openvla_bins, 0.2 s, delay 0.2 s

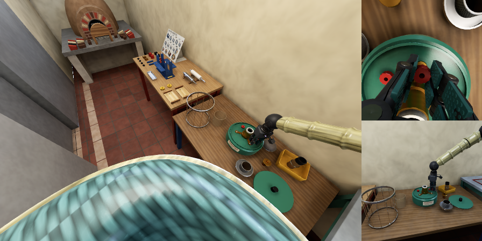R 522 145 857, 0 61 79, -100 -2 1, 22. Base. Camera 1621, 0 -61 -79

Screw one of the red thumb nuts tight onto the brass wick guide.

127 129 132 128 128 128 34 128 128 128
